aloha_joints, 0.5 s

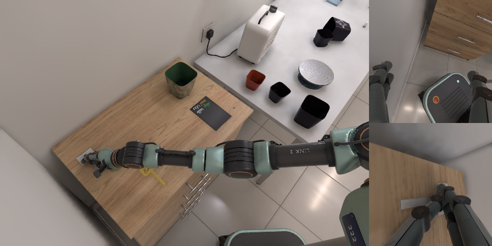R joints 51 9 34 -1 -36 32, 819 -365 855, 74 -16 -65, 50 -52 69, 0, tips 0 25 140, 12 21 156, -12 28 158. L joints -36 17 107 57 -45 40, 304 194 668, 44 -52 -73, -57 -79 22, 126, tips 0 75 145, 12 -74 147, -12 -74 147. Torso joints 692. Camera 552 -9 1717, -8 -52 -85, -100 4 6
[-0.633, 0.303, 1.863, 1.002, -0.779, 0.700, 1.00, 0.000, 0.075, 0.145, 0.012, -0.074, 0.147, -0.012, -0.074, 0.147, 0.887, 0.152, 0.596, -0.014, -0.631, 0.560, 0.00, 0.000, 0.025, 0.140, 0.012, 0.021, 0.156, -0.012, 0.028, 0.158, 0.692]

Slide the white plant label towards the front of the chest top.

[-0.634, 0.302, 1.864, 1.000, -0.779, 0.701, 1.00, 0.000, 0.075, 0.145, 0.012, -0.074, 0.147, -0.012, -0.074, 0.147, 0.698, 0.228, 0.915, 0.087, -0.783, 0.531, 0.00, 0.000, 0.033, 0.134, 0.012, 0.014, 0.157, -0.012, 0.021, 0.156, 0.691]
